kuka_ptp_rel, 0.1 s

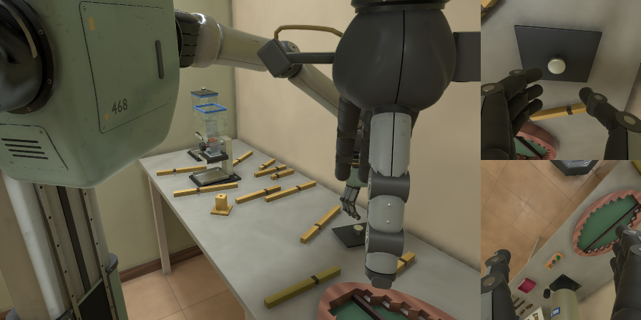R joints 143 33 -124 118 -69 37 79, 453 -173 1301, 0 0 -100, 0 100 0, 126, tips 0 -75 145, 23 74 147, 0 74 147, -23 74 147. L joints 74 58 -120 55 -39 27 -52, 524 553 878, 12 -21 -97, 87 49 0, 46, tips 0 33 145, 23 -31 146, 0 -31 147, -23 -31 146. Torso joints 909. Base. Camera 419 -433 1441, -27 89 -38, 96 27 -4

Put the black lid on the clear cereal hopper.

L: PTP_REL {A1 -0.71, A2 -0.33, A3 0.11, A4 -0.59, A5 0.52, A6 0.20, A7 0.05}
L: GRIP(45.9)
